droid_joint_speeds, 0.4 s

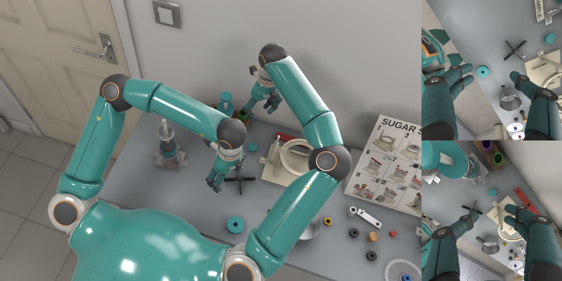R joints 152 57 -103 76 125 -96 88, 549 -143 1085, 0 1 -100, 75 -66 -1, 45, tips 0 -32 146, 12 30 147, -12 30 146. L joints 154 30 -80 96 -54 87 73, 323 -110 1048, 2 0 -100, 90 -44 2, 64, tips 0 41 145, 12 -40 146, -12 -40 147. Torso joints 371. Base. Camera -115 -205 1977, 49 16 -86, 33 -94 1

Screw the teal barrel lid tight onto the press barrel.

[0.00, 0.00, 0.00, 0.00, 0.00, 0.00, 0.00, 0.65, 0.000, 0.000, 0.000, 0.000, 0.000, 0.000, 0.000, 0.000, 0.000, -0.06, -0.49, -0.12, 0.10, -0.20, -0.41, 1.23, 0.49, 0.000, 0.000, 0.000, 0.000, 0.000, 0.000, 0.000, 0.000, 0.000, 0.000, 0.000, 0.000, 0.000]
